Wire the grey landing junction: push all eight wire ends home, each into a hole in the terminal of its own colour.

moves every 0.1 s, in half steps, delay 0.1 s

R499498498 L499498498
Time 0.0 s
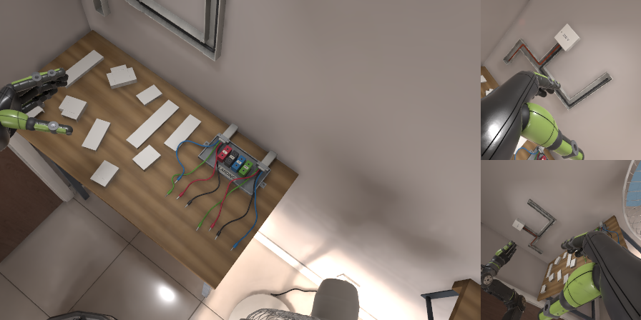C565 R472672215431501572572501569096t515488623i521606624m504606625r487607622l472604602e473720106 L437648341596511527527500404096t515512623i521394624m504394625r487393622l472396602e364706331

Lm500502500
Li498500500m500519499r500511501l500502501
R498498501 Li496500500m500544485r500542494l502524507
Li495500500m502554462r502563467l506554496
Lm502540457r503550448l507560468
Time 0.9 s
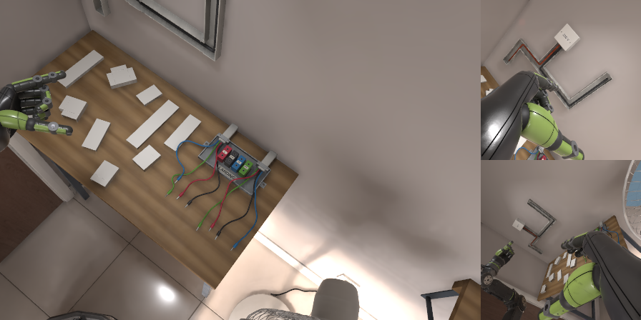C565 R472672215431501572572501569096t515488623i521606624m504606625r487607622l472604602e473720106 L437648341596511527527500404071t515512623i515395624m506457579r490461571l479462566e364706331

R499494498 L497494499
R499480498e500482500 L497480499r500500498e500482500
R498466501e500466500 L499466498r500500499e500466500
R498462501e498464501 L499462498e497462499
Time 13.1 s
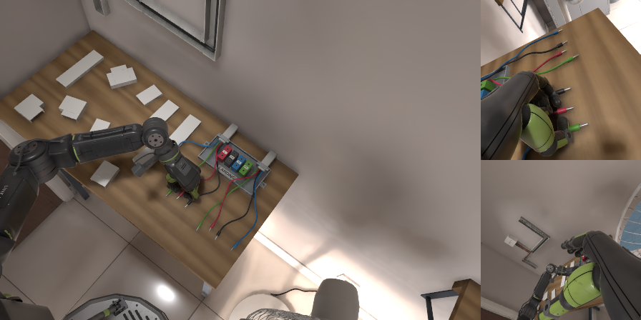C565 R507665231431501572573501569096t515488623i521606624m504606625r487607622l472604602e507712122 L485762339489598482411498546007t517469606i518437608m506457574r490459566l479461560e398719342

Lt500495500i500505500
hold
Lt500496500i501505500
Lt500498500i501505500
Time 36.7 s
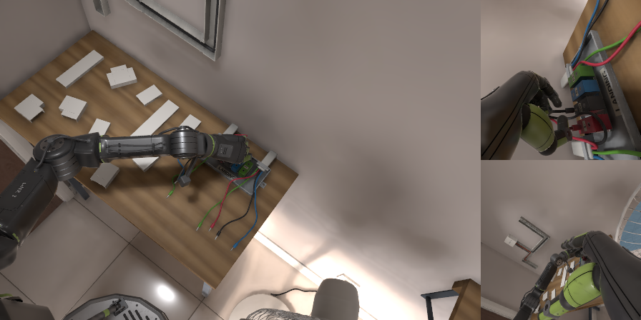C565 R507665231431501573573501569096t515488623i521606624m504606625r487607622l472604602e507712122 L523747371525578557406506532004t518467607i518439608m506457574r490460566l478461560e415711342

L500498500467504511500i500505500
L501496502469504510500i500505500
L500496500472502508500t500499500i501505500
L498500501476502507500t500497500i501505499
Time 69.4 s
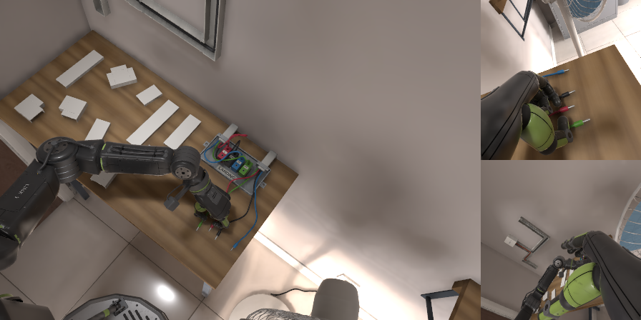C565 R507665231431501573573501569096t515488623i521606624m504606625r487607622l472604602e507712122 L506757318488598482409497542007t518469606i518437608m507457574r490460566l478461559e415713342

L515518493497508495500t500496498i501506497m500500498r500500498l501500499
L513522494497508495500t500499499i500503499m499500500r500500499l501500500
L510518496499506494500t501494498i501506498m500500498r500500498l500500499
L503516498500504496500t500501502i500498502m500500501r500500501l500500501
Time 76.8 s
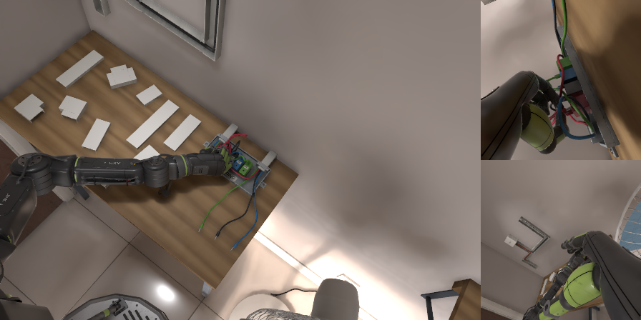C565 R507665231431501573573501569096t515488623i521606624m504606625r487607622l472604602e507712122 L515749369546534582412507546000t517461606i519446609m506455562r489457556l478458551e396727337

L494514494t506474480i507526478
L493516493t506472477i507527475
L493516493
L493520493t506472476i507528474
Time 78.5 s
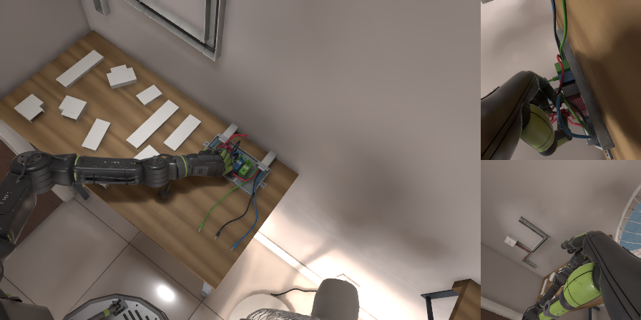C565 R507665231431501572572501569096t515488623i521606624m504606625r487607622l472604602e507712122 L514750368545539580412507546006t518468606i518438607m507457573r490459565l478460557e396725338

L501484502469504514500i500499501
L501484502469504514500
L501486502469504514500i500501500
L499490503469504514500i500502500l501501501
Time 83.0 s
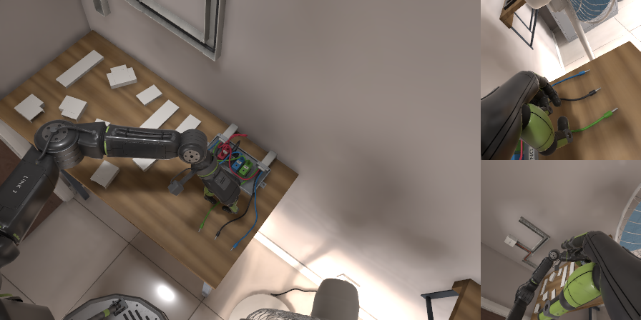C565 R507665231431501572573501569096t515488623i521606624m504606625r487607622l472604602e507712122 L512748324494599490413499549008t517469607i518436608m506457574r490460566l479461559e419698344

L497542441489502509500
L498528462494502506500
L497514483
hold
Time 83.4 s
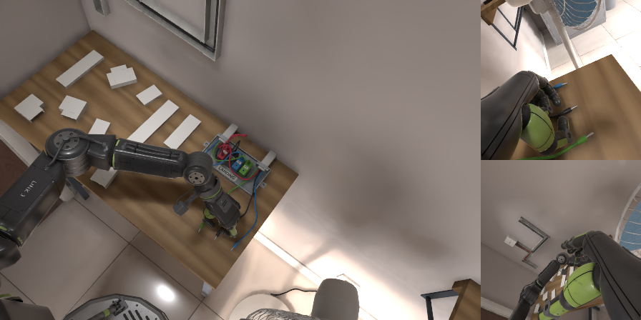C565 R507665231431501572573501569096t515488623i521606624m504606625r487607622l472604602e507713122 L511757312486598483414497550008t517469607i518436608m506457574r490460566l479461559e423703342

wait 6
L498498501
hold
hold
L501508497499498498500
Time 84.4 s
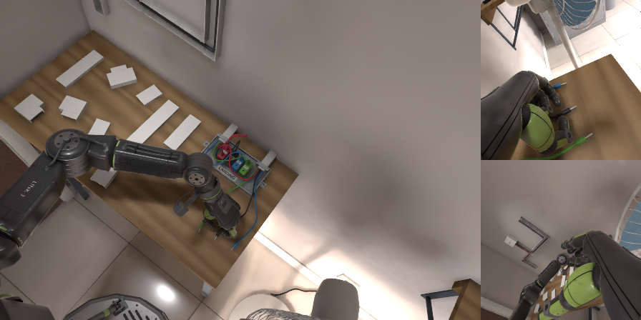C565 R507665231431501572573501569096t515488623i521606624m504606625r487607622l472604602e507713122 L511757313487598483414497550008t517469607i518437608m506457574r490460566l479461559e423704342

L504518495
L504522495499498498500
L504520495501496497500
L501516497
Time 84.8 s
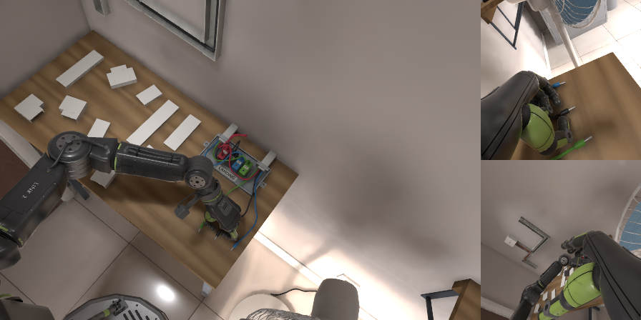C565 R507665231431501573573501569096t515488623i521606624m504606625r487607622l472604602e507713122 L512760312488598482413498549008t517469607i518437608m506457574r490460566l479461559e424706341

L497514499
hold
hold
Lt500496500i501505500
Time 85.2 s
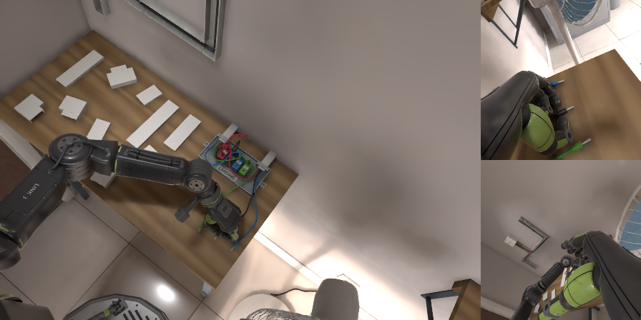C565 R507665231431501572573501569096t515488623i521606624m504606625r487607622l472604602e507713122 L513763311489598482412499548008t518469606i518437608m506457574r490460566l479461559e424707341

hold
Lt500496500i500505500
Li500505500
hold
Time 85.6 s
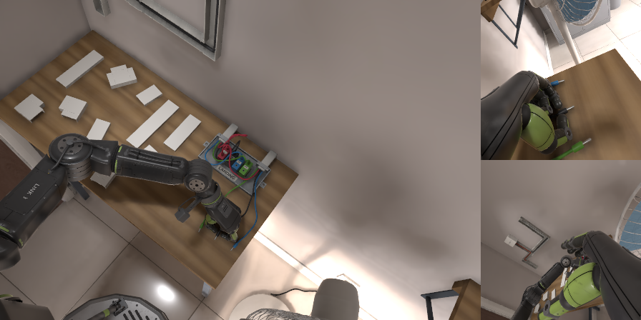C565 R507665231431501572573501569096t515488623i521606624m504606625r487607622l472604602e507712122 L513763311489598482412499548002t518466606i519441607m506457574r490460566l479461559e424707341

Lt500498500i501504500
Lt500503500i501504500
Lt500499499i500502499r500500499
Lt501493497i501506497m500500497r500500497l500500498
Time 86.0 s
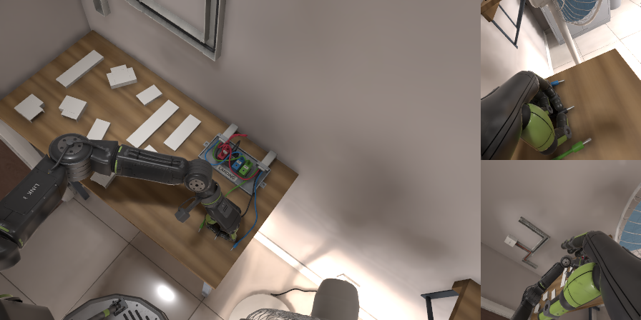C565 R507665231431501573573501569096t515488623i521606624m504606625r487607622l472604602e507712122 L513763311489598482412499548000t518465606i519445607m506457574r490460566l479461559e424707341

Lt501487494i501509494
Lt501488494i502510494m500500497r500500497l501500497
Lt501487494i501512494m500500497r500500497
Li501512493m500500497r500500497l501499498
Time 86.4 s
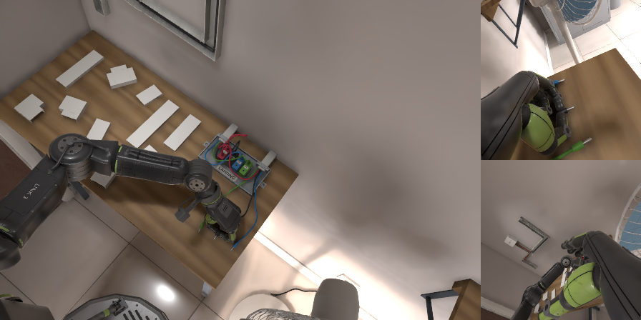C565 R507665231431501572573501569096t515488623i521606624m504606625r487607622l472604602e507712122 L513763311489598482412499548000t518463605i521446607m506457571r490460563l479461557e424707341

Lm500500497r500500497l500500498
L497504502m500500497r500500497l500500498
hold
Lm500500497r500499497l500499498
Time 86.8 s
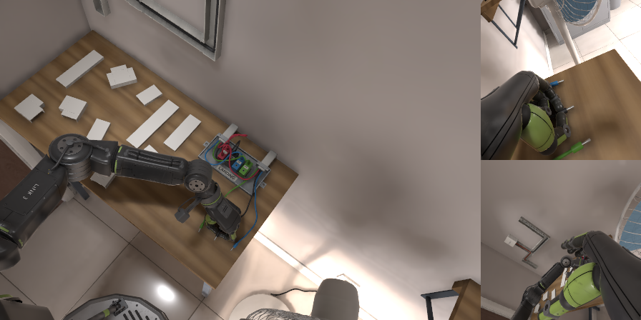C565 R507665231431501573573501569096t515488623i521606624m504606625r487607622l472604602e507712122 L513763311489598482412499548000t518463605i519446607m506457566r490460559l479460554e424707341

hold
L497500502t502480488i504519487m500499498
L497492502t504473480i506524479r500498499l500499499e499490503
L497482507503500498500t504473480i506525478m500499499e497482507
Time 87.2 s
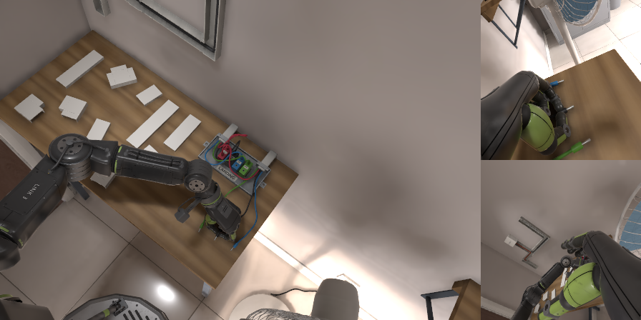C565 R507665231431501573573501569096t515488623i521606624m504606625r487607622l472604602e507712122 L513763311489598482412499548000t518463605i519446608m506456564r490459557l478459552e424707341

L498470513512498493500t504474481i506525479m500499499l500499499
L496464521520496487500t503478485i505523483m500499498r499499498l500499498
L499456529527496483500t503481488i505520486m500499497
L500458538532494483500t502485491i503517489
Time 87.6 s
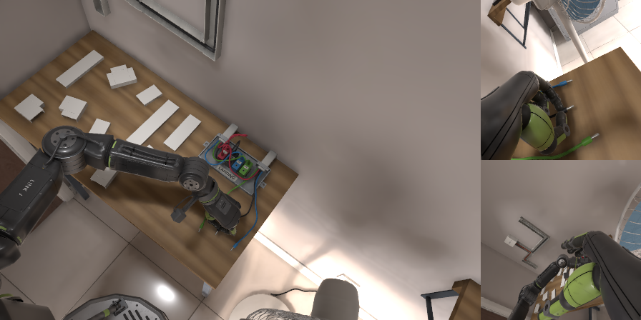C565 R507665231431501572572501569096t515488623i521606624m504606625r487607622l472604602e507713122 L513757315496600493411499546000t518462606i519446609m506455562r490457555l478458550e421702343

L500466542533494482500t502486492i503515490r500499499
L500472547532494480500m500500501r500499500
L501474551533494482500
L501476551532494483500
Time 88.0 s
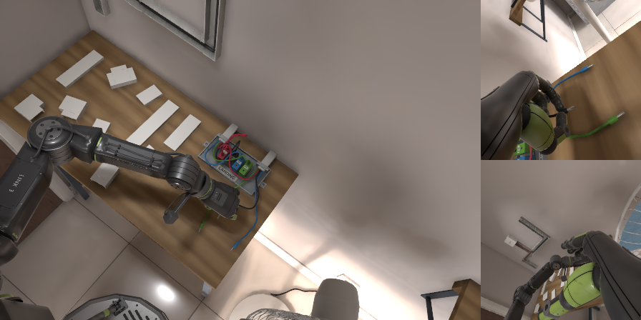C565 R507665231431501572572501569096t515488623i521606624m504606625r487607622l472604602e507713122 L514750326510598518409501542000t517463606i519446609m506454561r490457555l478458550e415697346

L502478553533494482500
L501480556533494482500
L501482558534494484500
L501484558534494484500
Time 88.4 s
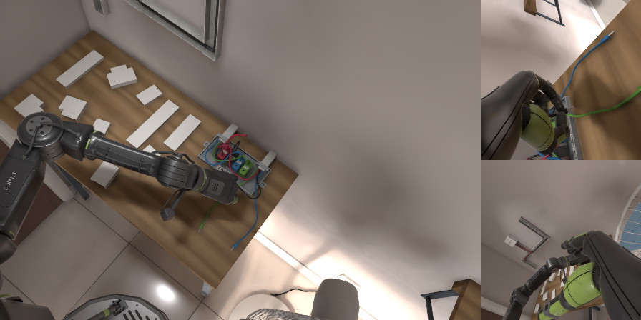C565 R507665231431501572573501569096t515488623i521606624m504606625r487607622l472604602e507713122 L515745339521588542408503539000t517463606i519446609m506454562r490457555l478458550e411695347

L501488556534494484500
L503490555534494484500
L500494554534494484500
L500494549534494484500
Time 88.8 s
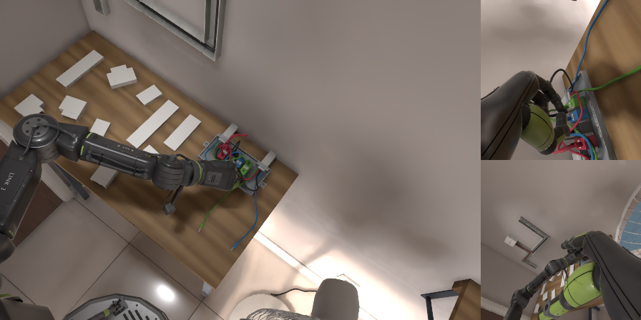C565 R507665231431501572573501569096t515488623i521606624m504606625r487607622l472604602e507712122 L517742352528571564407504536000t517463606i519446609m506454562r490457555l478458550e408698347

L500496542536494485500t502483490i503517488m500501501r500500501l501501501
L499502533536494485500t502485491i503515489
L500512523536494485500t502483490i503517488e499538491
L499516514532496487500t503481488i504519486
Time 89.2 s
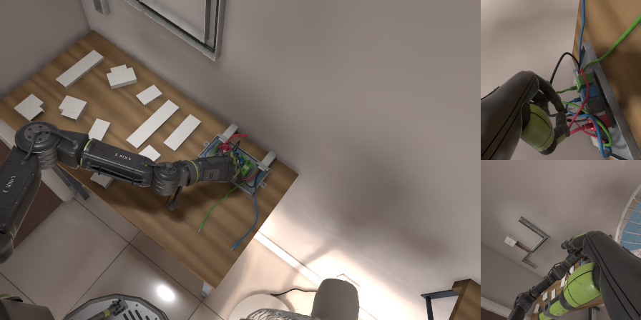C565 R507665231431501572573501569096t515488623i521606624m504606625r487607622l472604602e507712122 L517742361532549581406506533000t517463606i519446609m506455563r490457556l478459551e406704346

L498514508523496491500t503483490i504517488
L498510504513498494500t502485491i503515489
L498502501
L498498501502500499500
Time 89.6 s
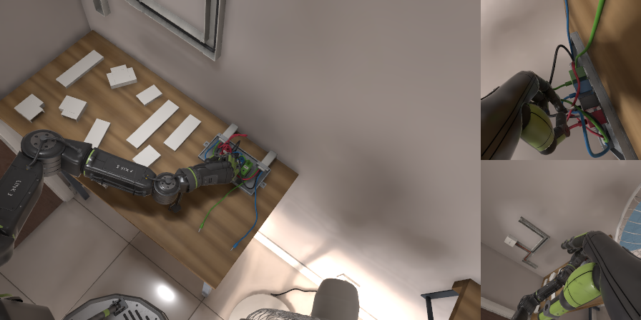C565 R507665231431501573573501569096t515488623i521606624m504606625r487607622l472604602e507712122 L517745363533535588406507532000t517463606i519446609m506455563r490457556l478459551e406711344

hold
hold
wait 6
L497502499
L497508499
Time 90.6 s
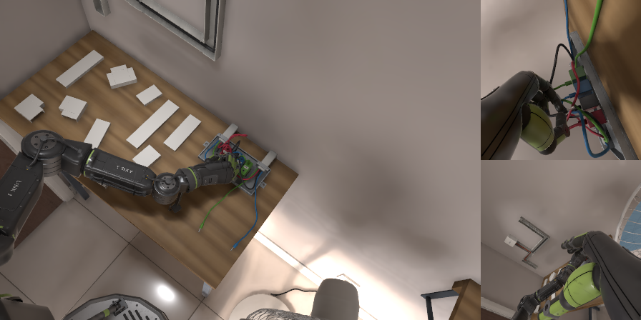C565 R507665231431501573573501569096t515488623i521606624m504606625r487607622l472604602e507712122 L517745363533535588406507532000t517463606i519446609m506455563r490457556l478459551e406711344

L500508500
L502506503
L506502510
L509500515
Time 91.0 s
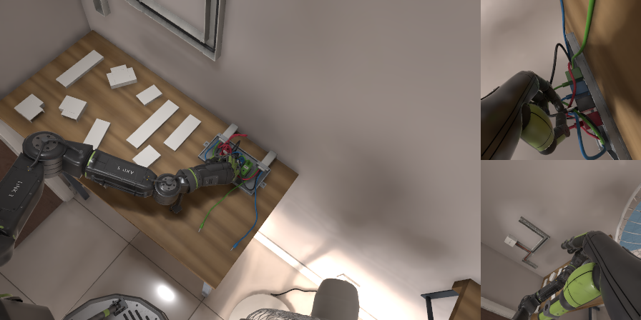C565 R507665231431501573573501569096t515488623i521606624m504606625r487607622l472604602e507712122 L518747364533535588406507532000t517463606i519446609m506455563r490457556l478459551e406712344

L509498515
L507498512
hold
L497498499
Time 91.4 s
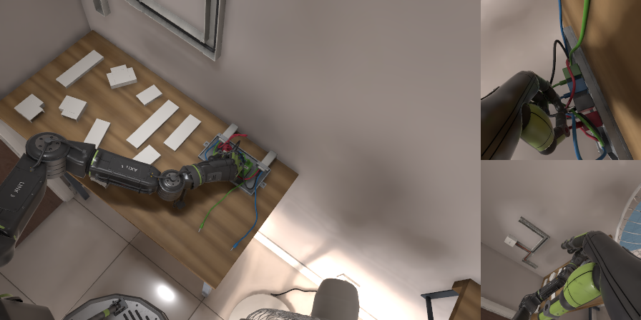C565 R507665231431501573573501569096t515488623i521606624m504606625r487607622l472604602e507712122 L520747367533535588406507532000t517463606i519446609m506455563r490457556l478459551e408712343

L494498494
L494498494
L495498496
hold
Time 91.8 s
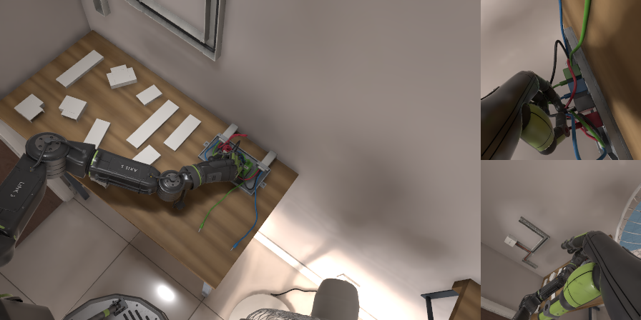C565 R507665231431501572573501569096t515488623i521606624m504606625r487607622l472604602e507712122 L520747366533535588406507532000t517463606i519446609m506455563r490457556l478459551e408712343

hold
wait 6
L498500501
L498504501
L498506501
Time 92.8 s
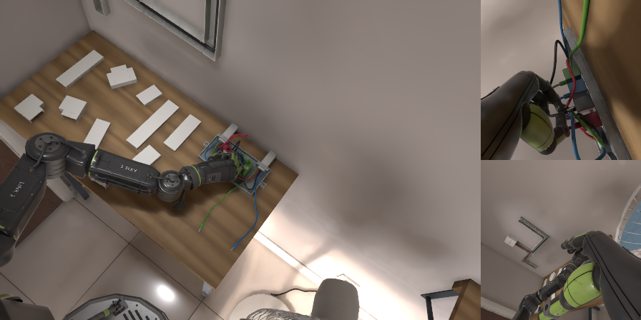C565 R507665231431501572573501569096t515488623i521606624m504606625r487607622l472604602e507712122 L520747366533535588406507532000t517463606i519446609m506455563r490457556l478459551e408712343

L498508501
L497510499
L497510499t503482489i504518487
L496512498t504479487i505520485
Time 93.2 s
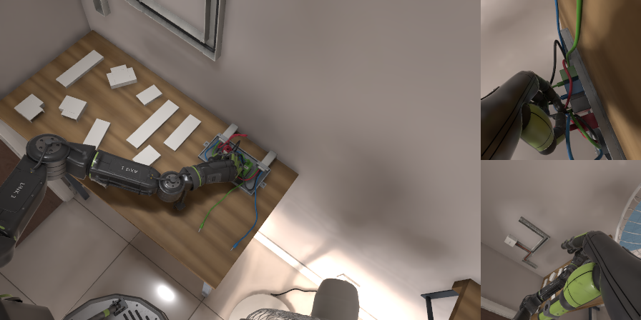C565 R507665231431501573573501569096t515488623i521606624m504606625r487607622l472604602e507712122 L520748366533534588406507532000t516462606i519446609m506455563r490457556l478459551e408713343

L494514494t505477484i506522482
L494514494t505475482i506525479
L496516493t506473479i507527476
L495516491t506472477i507527474
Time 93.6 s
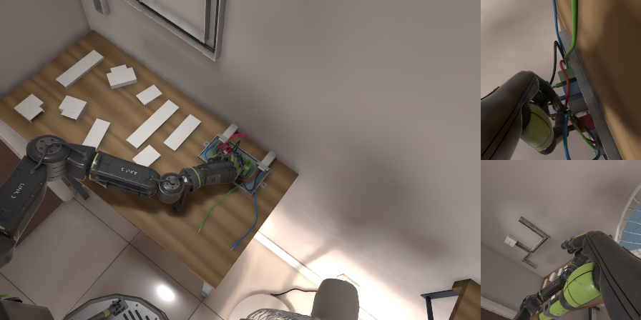C565 R507665231431501573573501569096t515488623i521606624m504606625r487607622l472604602e507712122 L520749365533534588406507532000t516462606i519446609m506455563r490457556l478459551e408714343

L495518491t507472477
L495520491i507528474
L495522491
L496522493
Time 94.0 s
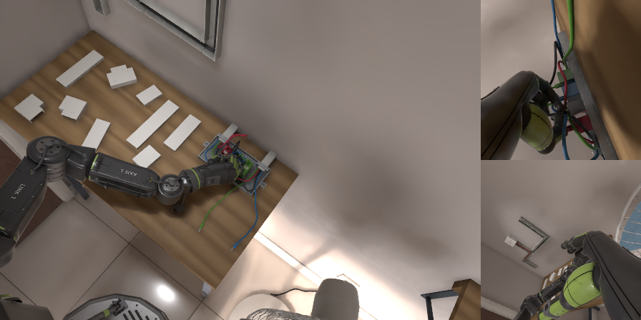C565 R507665231431501572572501569096t515488623i521606624m504606625r487607622l472604602e507712122 L519750365533533588406508532000t515460607i519445609m506455563r490457556l478459551e408715343

hold
hold
L497516495t508475479i507527476m500500501l500500501
L497510495t506486490i504515488m500499504r500500503l501501503
L496506498t504501498i501499496m500501508r500504506l501502507
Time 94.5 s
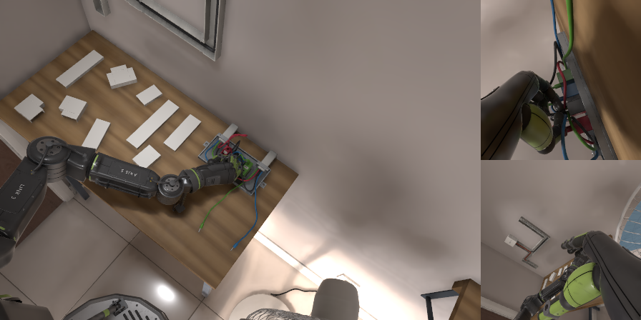C565 R507665231431501572573501569096t515488623i521606624m504606625r487607622l472604602e507712122 L519750365533534588406508532000t514461607i519445609m506455563r490457556l478459551e408715342

L497502499t503507501i499493499m500501509r500503508l500501504
L497498499493500504500t503508501i499492499l500501502
L498492501485500507500t502508501m500501503r500500504l500500502
L498488501476502507500t502506501i499496500m500500502
